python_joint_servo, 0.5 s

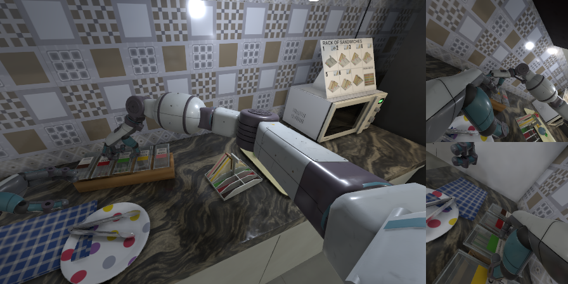R joints 97 29 -77 69 98 -61 -35, 867 -55 107, -2 0 -100, 37 93 0, 26, tips 24 26 134, 25 90 135, 9 55 89. L joints 42 38 -12 113 90 -57 42, 655 106 229, -19 -93 -31, -98 20 0, 82, tips 21 -7 153, 30 -109 155, 6 -110 154. Torso joints 500. Base. Head -34 35. Camera 176 -50 595, 68 -46 -57, -56 -83 0
right.servo_j([1.694, 0.510, -1.346, 1.197, 1.710, -1.058, -0.616])
right.gripper.move(0.026)
right.move_thumb(0.024, 0.026, 0.134)
right.move_index(0.025, 0.090, 0.135)
right.move_middle(0.009, 0.055, 0.089)
left.servo_j([0.728, 0.658, -0.211, 1.977, 1.579, -0.987, 0.727])
left.gripper.move(0.082)
left.move_thumb(0.021, -0.007, 0.153)
left.move_index(0.030, -0.109, 0.155)
left.move_middle(0.006, -0.110, 0.154)
torso.move(0.500)
base.move(0.000, 0.000, 0.000)
head.move(-0.598, 0.607)

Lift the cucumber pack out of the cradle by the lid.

right.servo_j([1.764, 0.510, -1.307, 1.200, 1.737, -1.148, -0.577])
right.gripper.move(0.011)
right.move_thumb(0.025, 0.032, 0.133)
right.move_index(0.026, 0.083, 0.134)
right.move_middle(0.009, 0.055, 0.088)
